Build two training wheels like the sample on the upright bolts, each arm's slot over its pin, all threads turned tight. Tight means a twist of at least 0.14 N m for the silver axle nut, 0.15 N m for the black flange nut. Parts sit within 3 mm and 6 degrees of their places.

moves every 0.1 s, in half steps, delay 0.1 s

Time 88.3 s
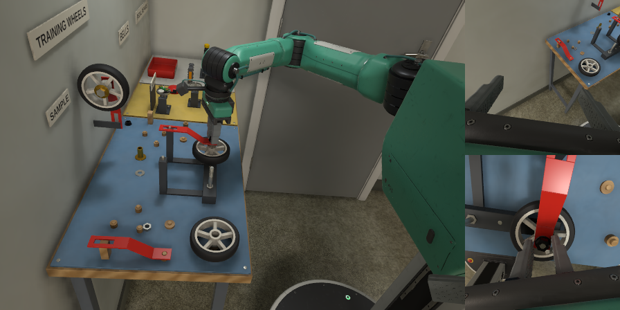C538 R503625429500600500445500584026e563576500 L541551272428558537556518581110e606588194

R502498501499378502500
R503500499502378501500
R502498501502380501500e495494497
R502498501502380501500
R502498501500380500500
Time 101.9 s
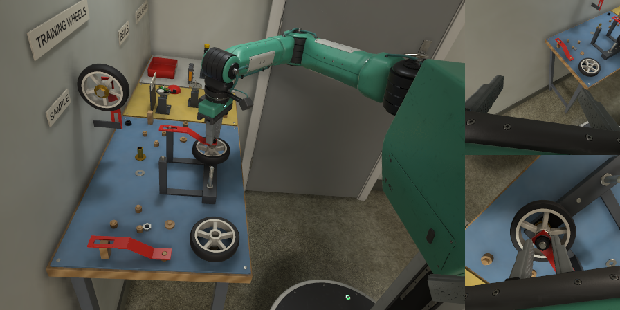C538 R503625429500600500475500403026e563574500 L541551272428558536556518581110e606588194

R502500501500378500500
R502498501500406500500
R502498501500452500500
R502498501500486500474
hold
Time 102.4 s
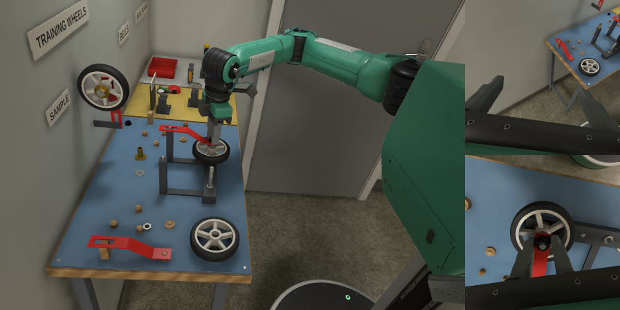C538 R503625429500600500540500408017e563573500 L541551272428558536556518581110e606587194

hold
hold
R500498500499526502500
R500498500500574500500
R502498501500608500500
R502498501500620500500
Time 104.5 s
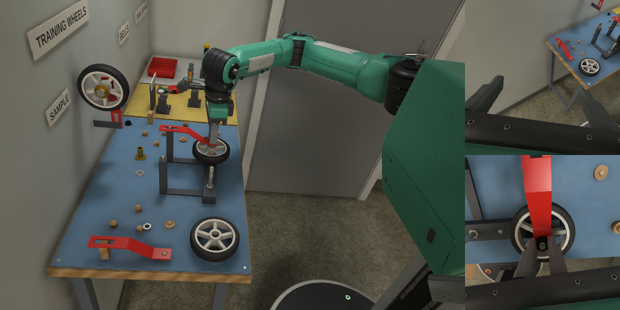C538 R503626429500600500506500600016e563576500 L541551272428558536556518581110e606588194

R502498501498622499500
R502498501500622500500
R502498501500624500500
R503498499500598500500e497498498
R503498499500552500500
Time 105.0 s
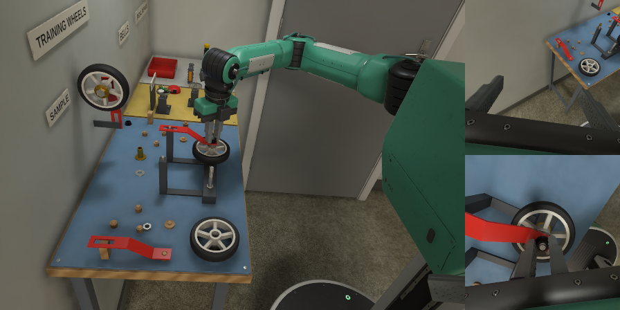C538 R503626429500600500590500543019e563577500 L541551272428558536556518581110e606588194

hold
hold
hold
R502498501500502500510
R502498501500502500507
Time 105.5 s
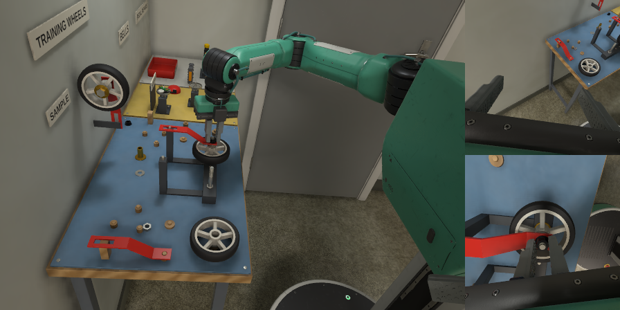C538 R503626429500600501595500531022e563577500 L541551272428558537556518581110e606588194

hold
hold
hold
hold
R502482501497498501500
R496462500497492501506
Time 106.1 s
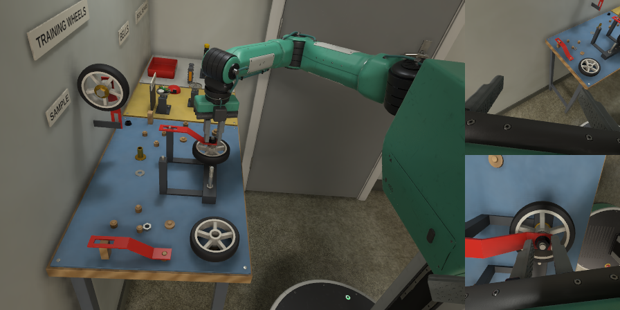C538 R503625429500600500595500531025e563577500 L541551272428558537556518581110e606588194

R475446503493468503500
R451444502487442506500
R433458505482424510500
R424476504481416514500
R421488505481412519500
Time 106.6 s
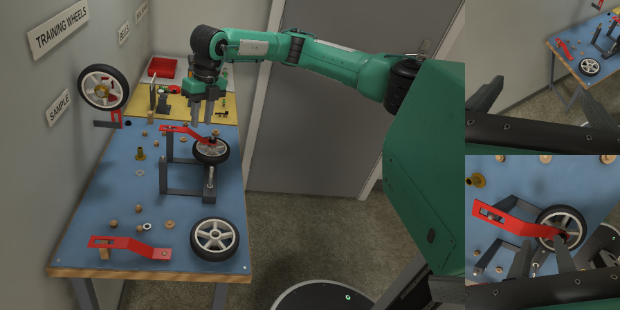C538 R489614429498599487568511573031e559575498 L541551272428558536556518581110e606588194

R420492506482414524500
R421496505483414527500
R421498505485414528500
R422502503486416534500
R425508502486418536500e468510472
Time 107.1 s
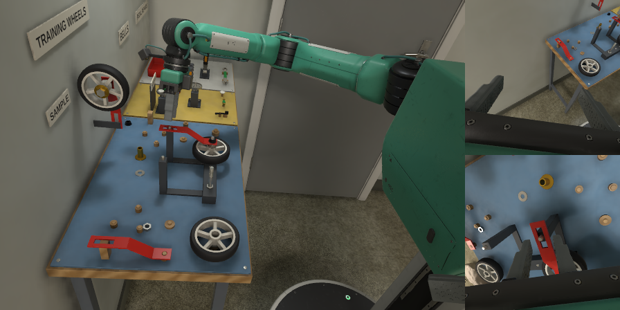C538 R468614430493594468494532595031e553578492 L541551272428558536556518581110e606588194

R433516500487418539500
R440524498489420543500
R453536499491420544500
R465542499493422545500
R479550496496424547500
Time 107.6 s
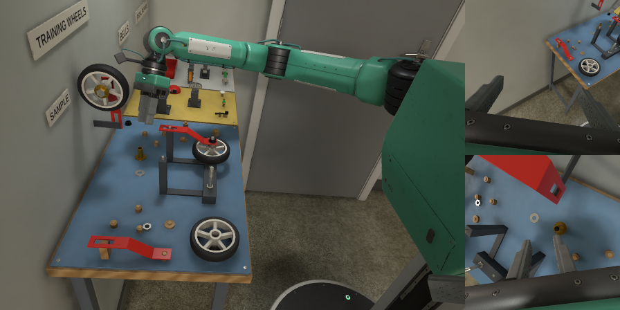C538 R454621430490587451423525559031e547584486 L541551272428558536556518581110e606588194

R487552494496428547500
R492542490498442537500
R494530491500460526500
R499514494500480514500
R503504499501492506500
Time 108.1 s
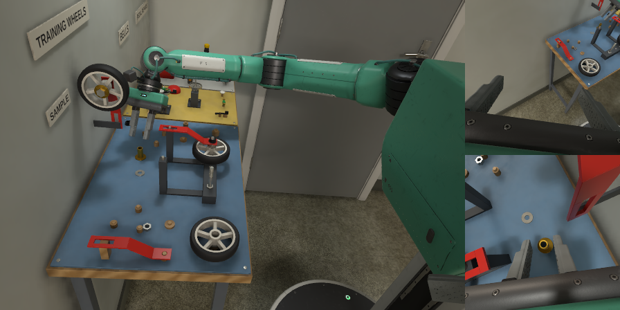C538 R451632428490583445402501519031e547590483 L541551272428558536556518581110e606588194

hold
hold
R503514499
R503532499
R504544500
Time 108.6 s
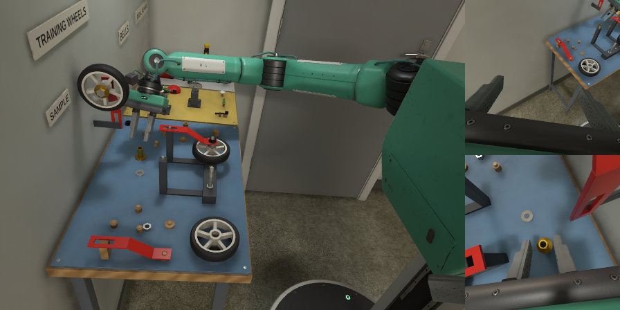C538 R451635428490583445402500518031e547592483 L541551272428558537556518581110e606588194

R504544500
R503536499
R502524501
R502510501
hold
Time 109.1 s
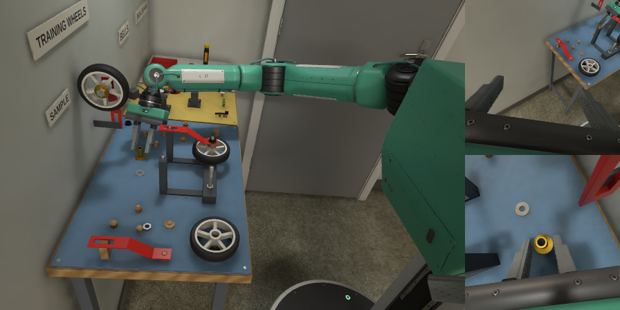C538 R452643428490583445402500518031e547595482 L541551272428558536556518581110e606588194

hold
R502498501500500500469
hold
hold
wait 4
R503480499
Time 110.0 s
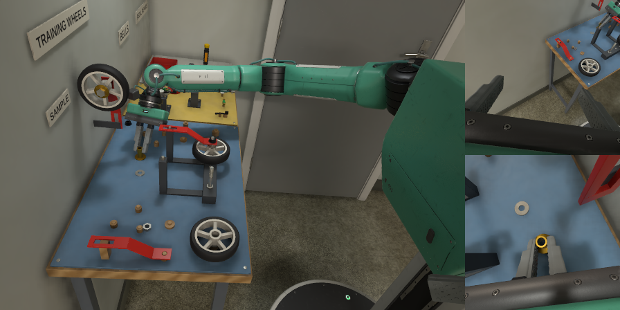C538 R452643428490583445402500518014e547595482 L541551272428558536556518581110e606588194

R504456498499502502500
R509428489501510503500
R516412479501520503500
R525404464501532498500
R539412454502540494500
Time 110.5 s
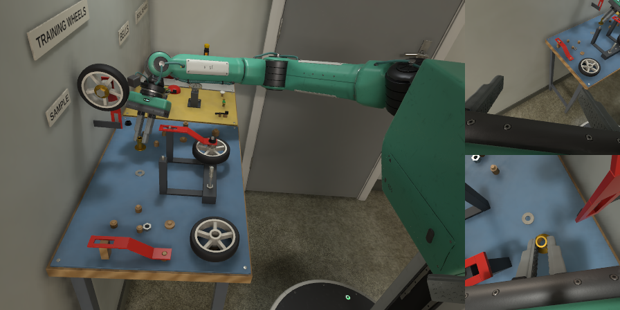C538 R453628425483583447404498528014e550589487 L541551272428558537556518581110e606588194

R563438450502542494500
R585464452500542496500
R599484456501542498500
R604490459501540498500
R604492459499538497500
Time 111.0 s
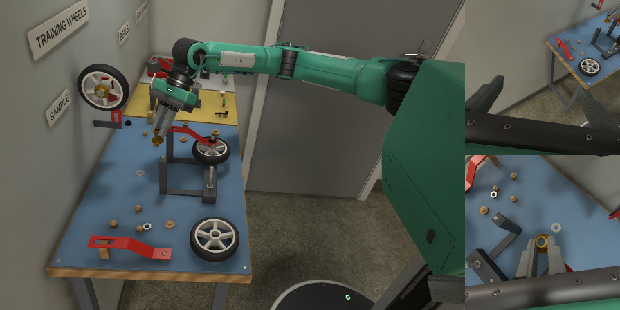C538 R472616413467585459421500562014e561584497 L541551272428558537556518581110e606588194

R604492459498538499500
R604494459499538502500
R603496461499536502500
R592500466497532501500
R578504471497528501500e493506493
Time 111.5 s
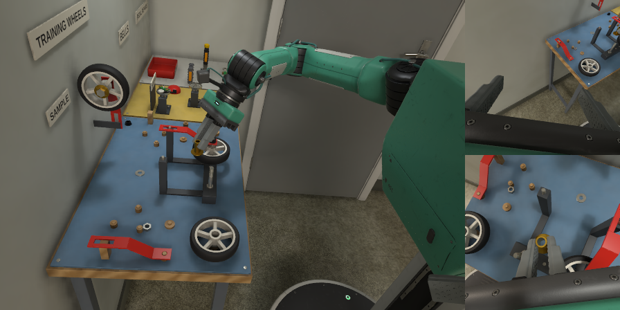C538 R499614403454584471446499584014e566584500 L541551272428558537556518581110e606588194

R559506478499522502500
R540506485499516502500
R523504493
hold
R503498499
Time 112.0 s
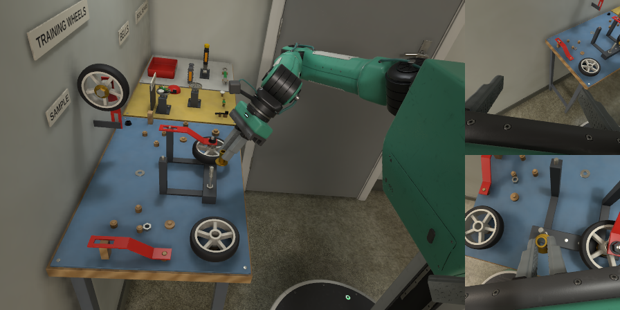C538 R510616399449583477459500591014e565586499 L541551272428558537556518581110e606588194

hold
hold
hold
R489500495
R478504491
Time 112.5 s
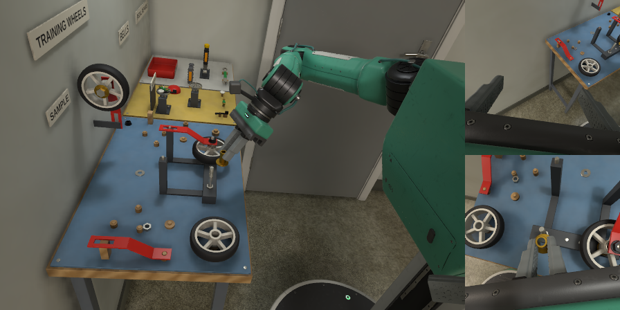C538 R509616398449583477459500591014e564586498 L541551272428558537556518581110e606588194

R473506487
R475506487
R485508493
R497514498
R502520501
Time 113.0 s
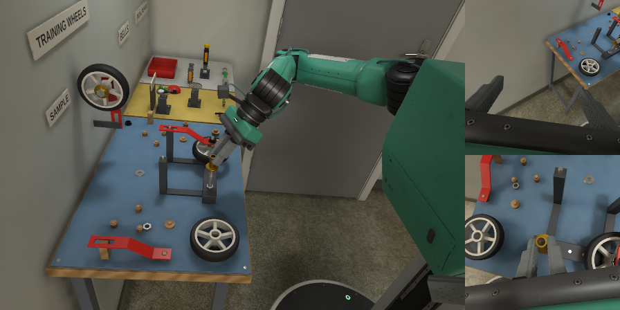C538 R504618395449583477459500591015e561588495 L541551272428558537556518581110e606588194

R502526501
R502538501
R502546501
R502550501
R500546500e507514500
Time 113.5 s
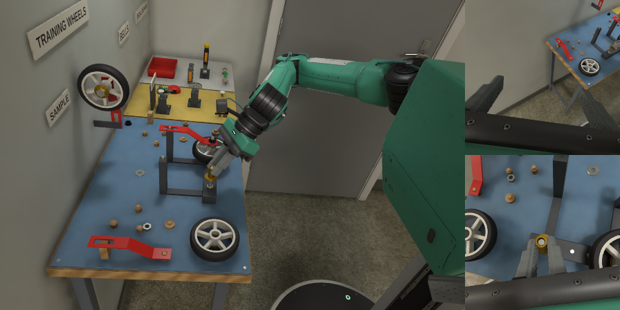C538 R504629396449583477459500591014e563593495 L541551272428558537556518581110e606588194

R500536500
R500524500
hold
R500506500500502500500
hold
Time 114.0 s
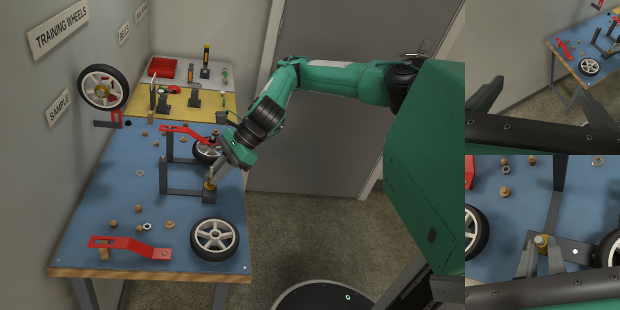C538 R504634395448582477459500591014e564594496 L541551272428558537556518581110e606588194

hold
R500508500501500498516
hold
R500504500
hold
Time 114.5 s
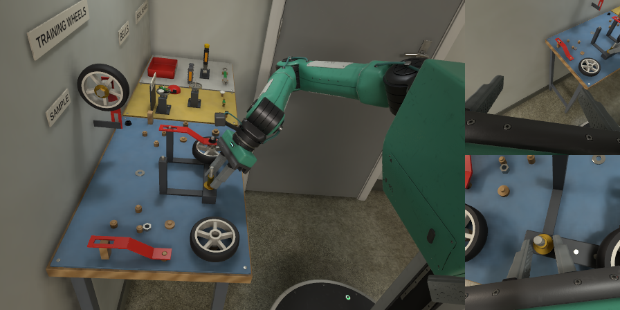C538 R504635395449583477459500591030e564595495 L541551272428559537556518581110e606588194

hold
hold
hold
hold
R502480501
R503460499
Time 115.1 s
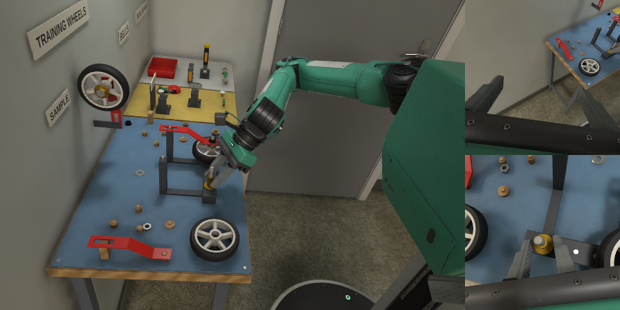C538 R504633395449583477459500591030e564594495 L541551272428558537556518581110e606588194

R504434493500496500500
R504420479504490498510
R506436445510474495500e433476460
R511470412513460491500
R518504393512454489500
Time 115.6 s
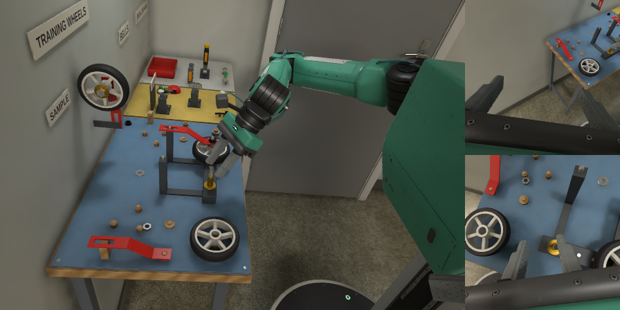C538 R505619385456586474444496583040e551589488 L541551272428558536556518581110e606588194

R521524392510456488500
R520530401507460488500
R520528413505464489500
R517522432501472491500
R512514455499480494500
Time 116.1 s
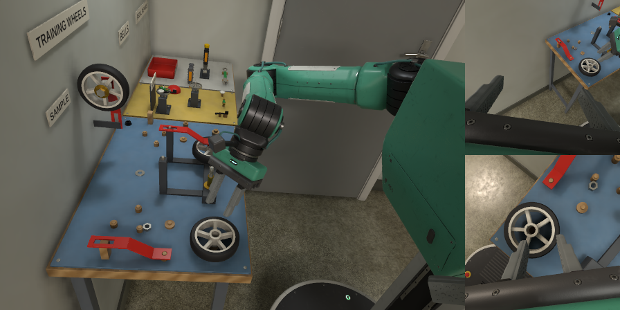C538 R510626360475591468419499559040e536594468 L541551271428558536556518581110e606587194

R506506480
R503502495
hold
hold
R498514499500500500495
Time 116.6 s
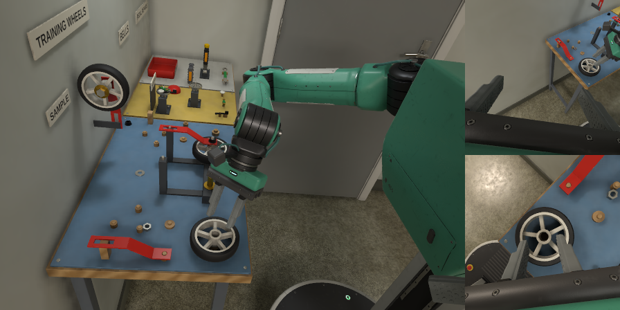C538 R510627357478591466417500556040e535595466 L541551271428558537556518581110e606588194

R496530495
R494542494
R496542495
R498536499
R502522501e503504502
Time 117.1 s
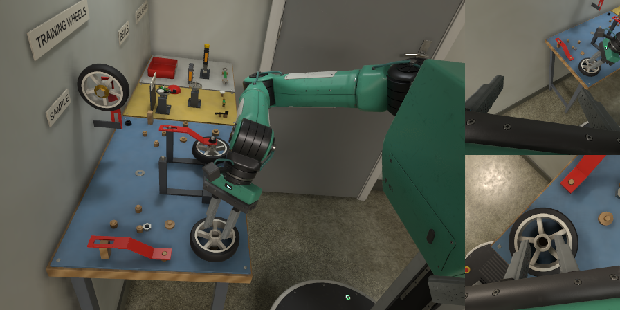C538 R509637356478592467417500556035e536600465 L541551271428558537556518581110e606588194

R502510501
hold
hold
R502498501500500500464
hold
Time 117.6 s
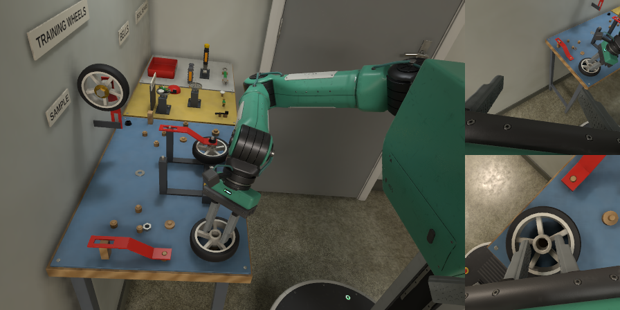C538 R509638356478592467417500556026e536600465 L541551271428558537556518581110e606588194

hold
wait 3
R501488503
R501478503
R503468502
R502460504
